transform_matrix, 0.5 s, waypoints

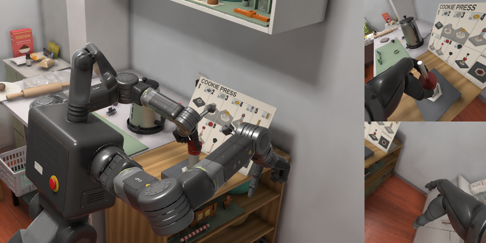R 370 -468 330, 0 0 -100, 100 0 0, 96, tips 15 -12 123, 23 106 124, 6 106 125, -10 40 66, -21 39 60. L 545 13 171, 39 -10 -92, -24 -97 0, 50, tips 15 -14 125, 24 -79 126, 7 -80 125, -10 -40 66, -21 -39 59. Base. Camera -555 -1137 1114, 59 66 -47, 76 -65 4
right matrix: -0.001 1.000 -0.002 0.370 1.000 0.001 0.002 -0.468 0.002 -0.002 -1.000 0.330; gripper: 0.096; thumb: 0.015 -0.012 0.123; index: 0.023 0.106 0.124; middle: 0.006 0.106 0.125; ring: -0.010 0.040 0.066; little: -0.021 0.039 0.060
left matrix: 0.891 -0.241 0.385 0.545 -0.221 -0.970 -0.097 0.013 0.397 0.002 -0.918 0.171; gripper: 0.050; thumb: 0.015 -0.014 0.125; index: 0.024 -0.079 0.126; middle: 0.007 -0.080 0.125; ring: -0.010 -0.040 0.066; little: -0.021 -0.039 0.059
base: 0.000 0.000 0.000

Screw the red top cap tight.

right matrix: -0.001 1.000 -0.002 0.370 1.000 0.001 0.003 -0.468 0.003 -0.002 -1.000 0.330; middle: 0.005 0.106 0.125
left matrix: 0.852 -0.374 0.367 0.546 -0.343 -0.927 -0.149 0.014 0.396 0.001 -0.918 0.170; gripper: 0.032; thumb: 0.017 -0.045 0.117; index: 0.022 -0.061 0.123; middle: 0.006 -0.063 0.121; ring: -0.009 -0.040 0.061; little: -0.020 -0.040 0.054
